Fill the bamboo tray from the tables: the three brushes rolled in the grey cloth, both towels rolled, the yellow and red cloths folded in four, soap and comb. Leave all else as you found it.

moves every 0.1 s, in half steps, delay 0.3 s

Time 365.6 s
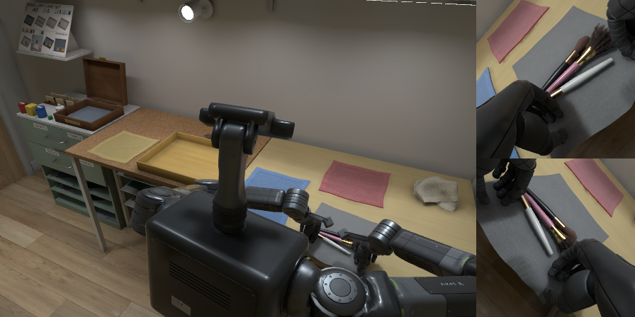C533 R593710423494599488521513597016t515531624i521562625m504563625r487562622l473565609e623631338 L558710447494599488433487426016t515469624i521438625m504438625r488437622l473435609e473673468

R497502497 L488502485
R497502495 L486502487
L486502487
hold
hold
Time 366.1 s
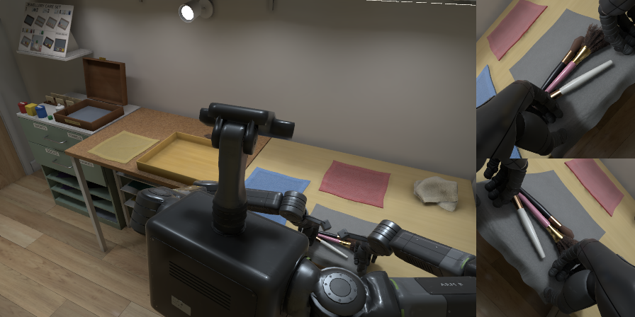C533 R593710422494599488521512597017t515531624i521563625m504563625r487562622l473565609e623631337 L556710444494599488433487426016t515469624i521437625m504438625r488437622l473435609e472674467

Ri501500500
Li500501500
Ri501499501m500501502 Li501501500
hold
hold
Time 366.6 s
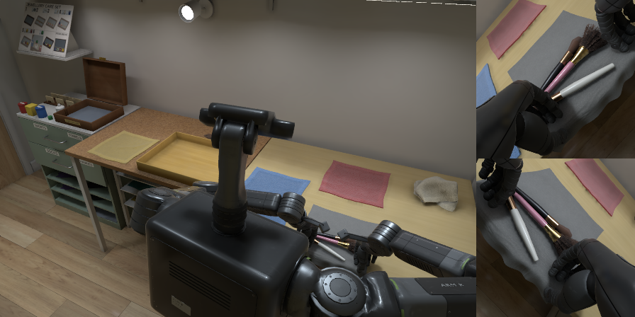C533 R593710422494599489521512597017t515531624i521563625m504563625r487562622l473565609e623631337 L555710443494599488433487427016t515469624i521437625m504438625r488437622l473435609e472675467

Rm500501501
Ri499501500
hold
Rm499501501 Lm499499501
Ri500501500
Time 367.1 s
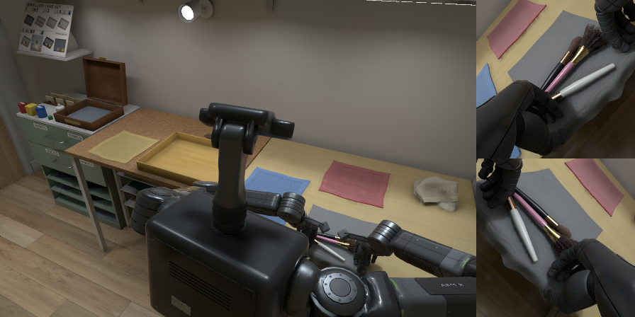C533 R593710422494599489521512597016t515531624i522561626m504562626r487562622l473565609e623631337 L555710443494599488433487427016t515469624i521438625m504438625r488437622l473435609e472675467

Li499500500
R497496497 L496496499
R497482497i500502499 L496482499
R498476499i500501499m500502500 L496476499
R498480501500498500500m501500499 L498480499
Lm501500499
hold
Ri500499501m500499500
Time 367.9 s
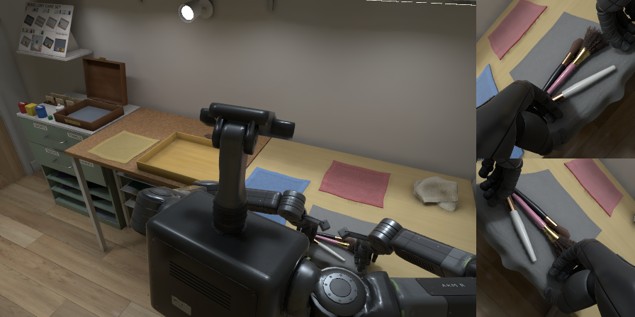C533 R593707422494599488521513597017t515531624i521563625m503563626r487562622l473565609e623630336 L554707443494599488433487427016t515469624i520438625m503437626r488437622l473435609e473674467

hold
hold
R498496499510502497500t500498500i500502500m500502500r500503500l500503500 L495496497507498494500t500503500i501497500m500498500r500497500l500497500
R495496497519504493500t500492500i500508500m500508500r500509500l500508500 L492496494515496488500t500509500i501491500m500492500r500492500l500492500
R494496493525504493500t500487500i500514500m500514500r500514500l500513500 L489496490521494484500t500514500i500486500m500487500r500487500l500488500e496502501
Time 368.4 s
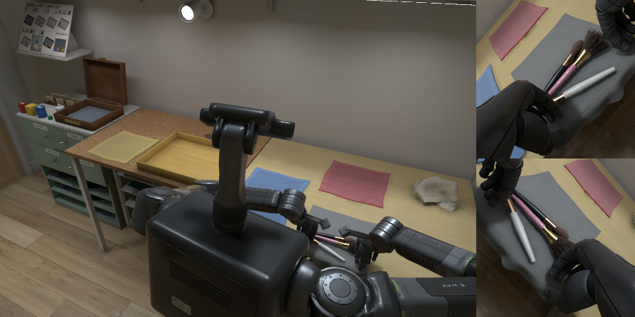C533 R593707422494599488520513597016t515531624i521562626m504562626r487562622l473565609e623630336 L554707443494599488433487427016t515469624i520438625m504437625r488437622l473435609e473674467

R492496494525504493500t500485500i500515500m500515500r500514500l500514500e498516468 L489496490521494484500t500514500i500486500m500486500r500486500l500487500
R494496493525504493500l500510500e496518468 L492496492521494484500t500510500l500490500
R495496495525504492500e496518470 L492498492521494486500
R495496495525504493500 L492498492521494486500
R495496495525504493500 L492496492521494484500
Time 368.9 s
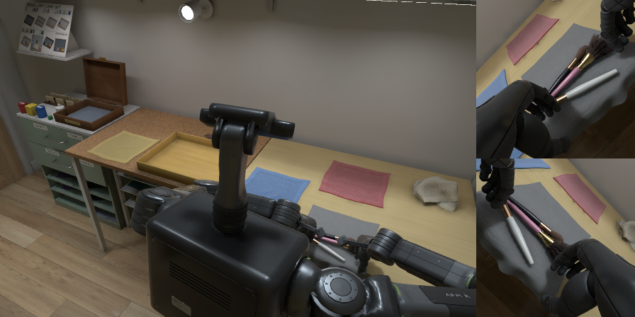C533 R592706421499600506523494597047t515516624i521578626m504578626r487578622l472580609e623634329 L553706442506600503436506423046t515484624i521422625m504422625r487422622l473420609e472675467

R495498495525504493500 L490496492521494484500
R495498495525504492500 L490498492523494484500
R496504493526502489500 L492504492525496485500
R494510491528500487500 L493512489528500487500
R493514489529500486500 L493516489528500489500
